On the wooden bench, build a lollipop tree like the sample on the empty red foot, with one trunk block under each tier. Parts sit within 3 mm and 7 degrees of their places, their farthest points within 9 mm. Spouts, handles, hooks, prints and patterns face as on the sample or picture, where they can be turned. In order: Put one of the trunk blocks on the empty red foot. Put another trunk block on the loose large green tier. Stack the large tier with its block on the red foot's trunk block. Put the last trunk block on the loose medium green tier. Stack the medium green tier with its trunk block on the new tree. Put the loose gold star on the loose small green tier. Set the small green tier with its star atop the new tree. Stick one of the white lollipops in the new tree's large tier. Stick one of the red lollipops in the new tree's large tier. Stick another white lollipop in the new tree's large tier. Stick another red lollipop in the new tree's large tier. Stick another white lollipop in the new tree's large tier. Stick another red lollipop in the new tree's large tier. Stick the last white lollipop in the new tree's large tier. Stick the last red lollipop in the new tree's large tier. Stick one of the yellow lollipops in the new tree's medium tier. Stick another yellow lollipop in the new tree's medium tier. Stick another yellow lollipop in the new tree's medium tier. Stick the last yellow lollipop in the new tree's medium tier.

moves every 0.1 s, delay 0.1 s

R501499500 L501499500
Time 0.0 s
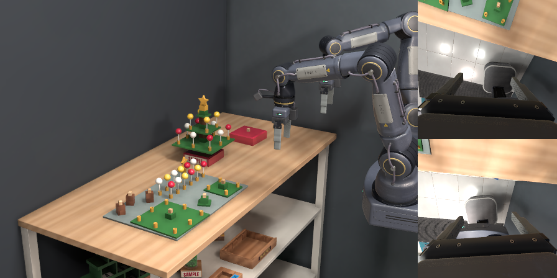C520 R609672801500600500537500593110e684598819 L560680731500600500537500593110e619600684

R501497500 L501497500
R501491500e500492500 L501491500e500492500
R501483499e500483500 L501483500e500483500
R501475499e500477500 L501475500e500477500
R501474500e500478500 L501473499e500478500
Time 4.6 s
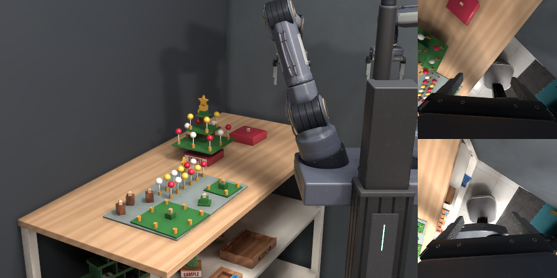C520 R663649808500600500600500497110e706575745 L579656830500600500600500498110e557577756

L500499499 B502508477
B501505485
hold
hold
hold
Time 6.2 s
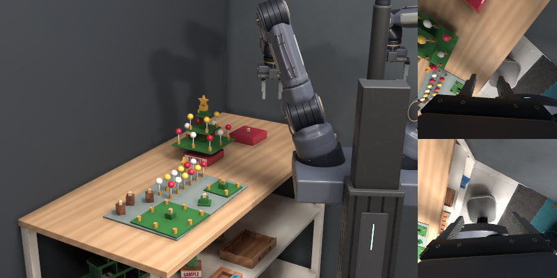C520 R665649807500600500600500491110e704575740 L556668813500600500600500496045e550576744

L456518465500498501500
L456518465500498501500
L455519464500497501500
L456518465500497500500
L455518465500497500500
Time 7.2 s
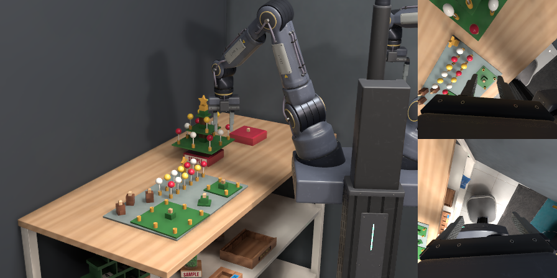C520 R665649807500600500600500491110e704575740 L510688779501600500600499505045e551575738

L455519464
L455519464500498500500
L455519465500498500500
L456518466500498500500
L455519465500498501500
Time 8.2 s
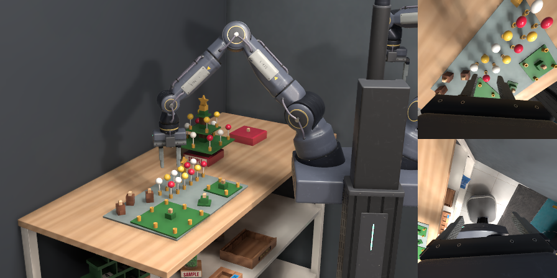C520 R665649807500600500600500491110e704575740 L463708743500600500599500514045e522597761

L463516470500499500500
L473511478
L483506485
L492502494
hold
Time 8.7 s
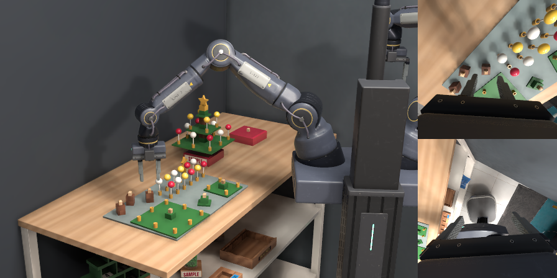C520 R665649807500600500600500491110e704575740 L448714732501600500599499515045e508611756

hold
L501499499
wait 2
L501498499
L502498499
hold
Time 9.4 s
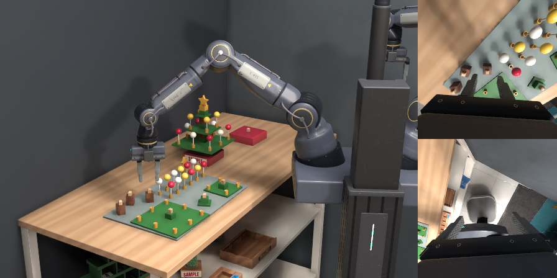C520 R665649807500600500600500491110e704575740 L448714732500600500599500515045e508612756

hold
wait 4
L500510500
L499521501500499500500
L500526501500496501500
L500525500500494501500
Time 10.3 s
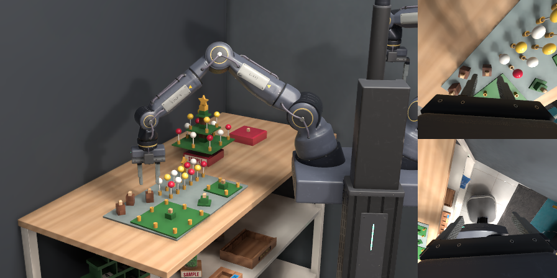C520 R665649807500600500600500491110e704575740 L448718732501600500599499515045e507614756

L501523500
L501523499500498500500
L501517499
L501510499
L501503500
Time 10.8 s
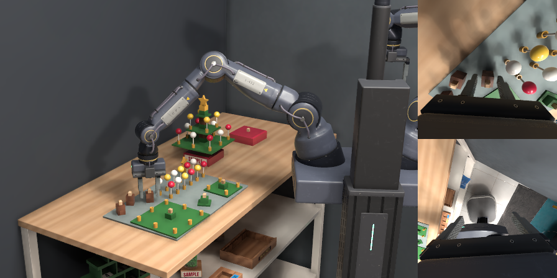C520 R665649807500600500600500491110e704575740 L448730732500600500598500521045e503621756

hold
hold
L500499500500500500460
L500499500500500500460
L501499499500500500460
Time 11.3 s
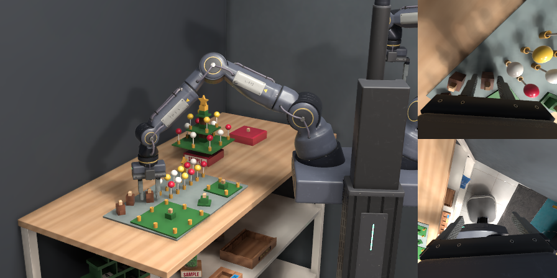C520 R665649807500600500600500491110e704575740 L448731733500600500598500521045e503622756

hold
L501499499500500500467
hold
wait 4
L501490500
L502479500
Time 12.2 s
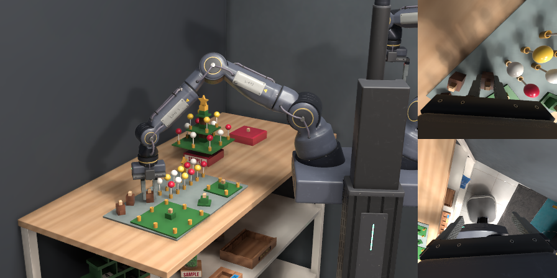C520 R665649807500600500600500491110e704575740 L448731732500600500598500521025e503622756

L504463503500501501500e513476505
L509452506500503500500e519468507
L517450514500505500500
L526457521500506500500
L536472530500506500500
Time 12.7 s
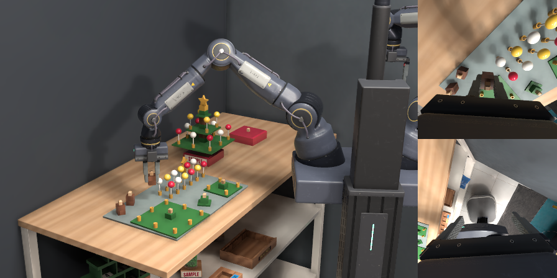C520 R665649807500600500600500491110e704575740 L451713735499600500598501517025e511609758

L541487534500507499500
L545496538500508499500
L545499539500508499500
L544500539501507500500
L545500540501507500500
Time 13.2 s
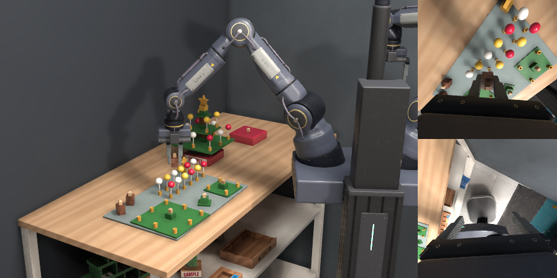C520 R665649807500600500600500491110e704575740 L471706753500600499600500505025e527593762

L544501540500508500500
L543501540500508499500
L543500542500508499500
L542500542500507500500
L541500542500507500500
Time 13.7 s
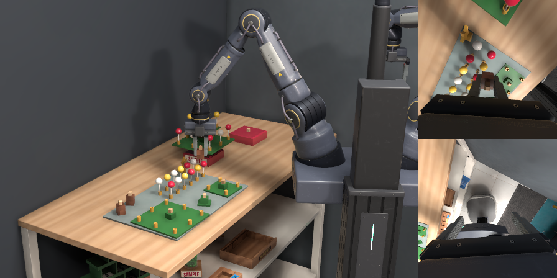C520 R665649807500600500600500491110e704575740 L494707774500600500600500491025e538585763

L541501544501508500500e517496514
L540501544501508500500
L538501545500507500500
L537500545500507499500
L536500547500508499500
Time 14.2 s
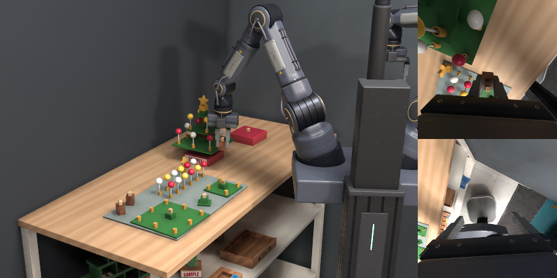C520 R665649807500600500600500491110e704575740 L514708796499600500598501478025e547583770

L535501547501508500500
L533501548501508500500
L531501549500507500500
L529500550500507500500
L527500552501508500500
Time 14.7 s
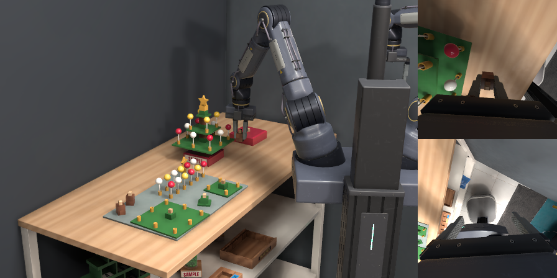C520 R665649807500600500600500491110e704575740 L530708818500600500594500466025e556586782

L524500552501508500500
L520501553500507500500e515520530
L517501555500507499500e513524530
L513501558501508500500
L508501557501508500500
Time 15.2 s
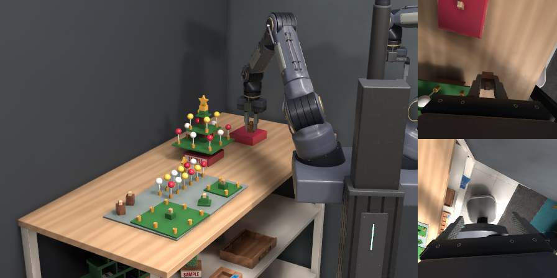C520 R665649807500600500600500491110e704575740 L542709846500600499589500454025e563595797

L503500557501507500500
L498500557501506500500
L495500555501504500500
L494500548501502500500
L495500537501501500500
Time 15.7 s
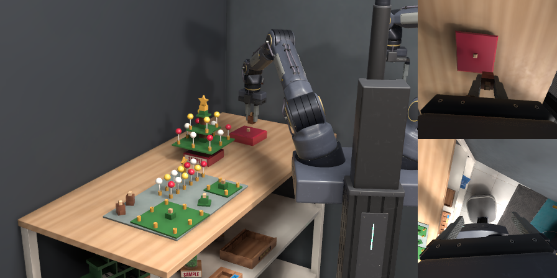C520 R665649807500600500600500491110e704575740 L545710878500600499582500443025e564614811

L497499522
L499498510
hold
hold
hold
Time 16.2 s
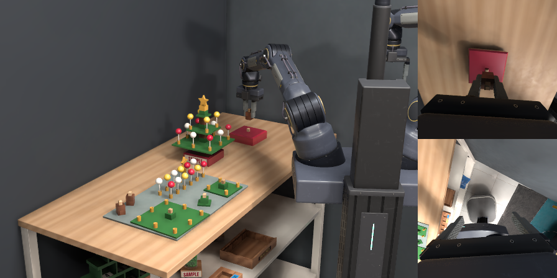C520 R665649807500600500600500491110e704575740 L544710889500600500582500443025e563626817

hold
L500499499
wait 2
L499516499
L498531498500501500500
L498532498
L499518499
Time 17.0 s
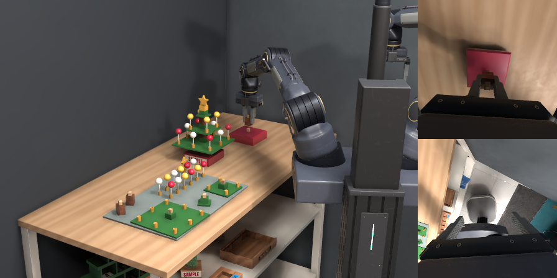C520 R665649807500600500600500491110e704575740 L543716889500600500582500442025e562630818

L500512499
L500511498
L500517499
L501523498499500500500
L501524498
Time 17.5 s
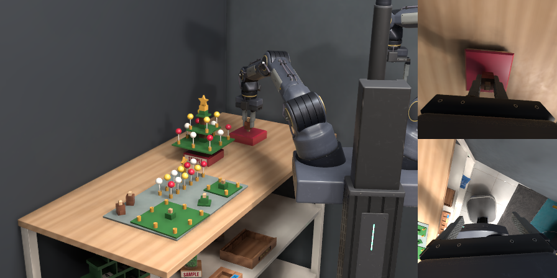C520 R665649806500600500600500491110e704575740 L543721889500600500581501442025e562634819

hold
L500509499
hold
hold
L500505499
L500501499500500500519
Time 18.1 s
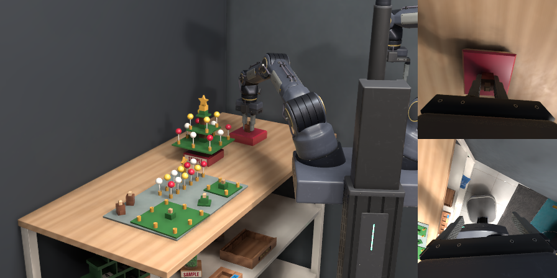C520 R665649806500600500600500491110e704575740 L543725889500600500581500442025e562636820

L501500499
hold
hold
hold
hold
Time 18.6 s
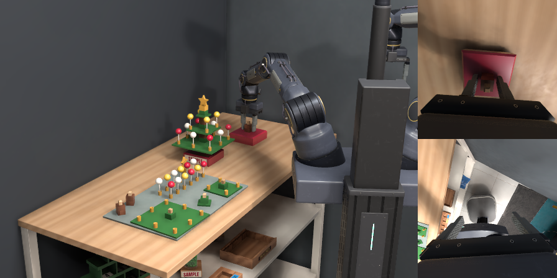C520 R665649807500600500600500491110e704575740 L543725889500600500581500442044e562635820

L500497499
L500490499
L500480498
L501467491501499500500
L503461480500497500500e507457486
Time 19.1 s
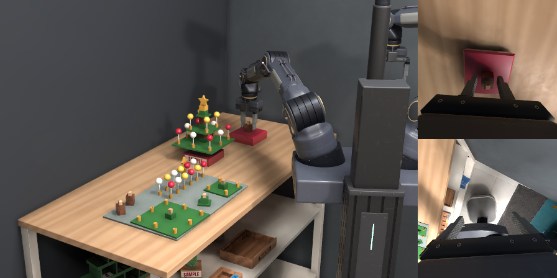C520 R665649807500600500600500491110e704575740 L543721889500600500581500442044e562633819

L506467464500493500500e510447479
L509480450500489500500e510445473
L508491441500486500500e508449471
L505497439499483500500
L500501438499481500500
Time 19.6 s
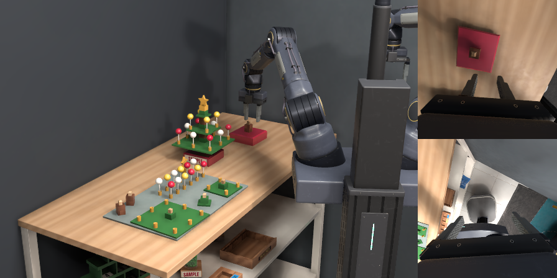C520 R665649807500600500600500491110e704575740 L546708871500600501589501454044e566607807

L496502439499481500500
L492501439499481500500
L488501441500481500500
L482501441500481500500
L479501444499482500500
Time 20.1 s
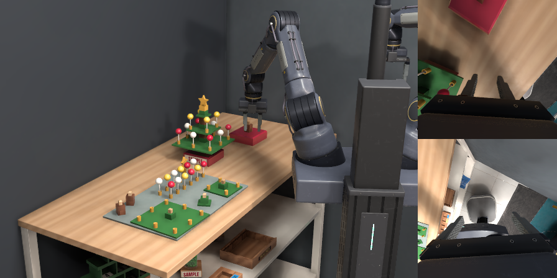C520 R665649807500600500600500491110e704575740 L543709840499600501599501486044e565591793

L475501444499481500500
L473501447500481500500e486491480
L469501447500481500500e484493481
L467501449500481500500e482495482
L465501452499481500500e480498483
